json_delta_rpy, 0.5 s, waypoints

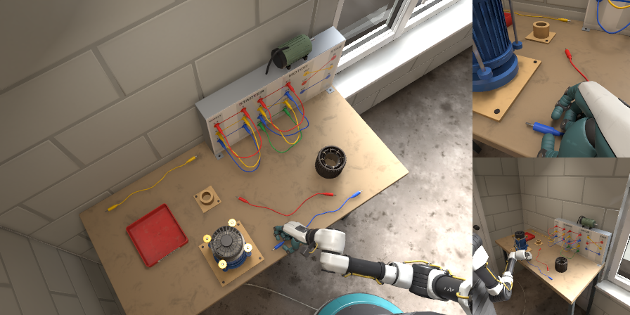R 505 -299 10, 37 40 -84, 73 -68 -1, 11, tips 18 29 106, 18 66 108, 6 43 74, -10 40 66, -22 39 60. Base. Camera 539 -29 1418, 13 -37 -92, -97 -22 -5

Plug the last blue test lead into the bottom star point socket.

{"arm": {"position": {"x": 4.5, "y": 5.4, "z": -16.0}, "rotation": {"roll": 0.0, "pitch": 0.0, "yaw": -0.1}, "grip": 0.12, "thumb": {"thumb_x": 0.0, "thumb_y": -0.1, "thumb_z": 0.0}, "index": {"index_x": -0.6, "index_y": 0.1, "index_z": 0.1}, "middle": {"middle_x": 0.0, "middle_y": 0.2, "middle_z": -0.5}, "ring": {"ring_x": -0.1, "ring_y": 0.8, "ring_z": -0.6}, "little": {"little_x": 0.1, "little_y": 0.0, "little_z": 0.1}}, "base": {"forward": 0.2, "left": -1.1, "turn_left": 0.0}}
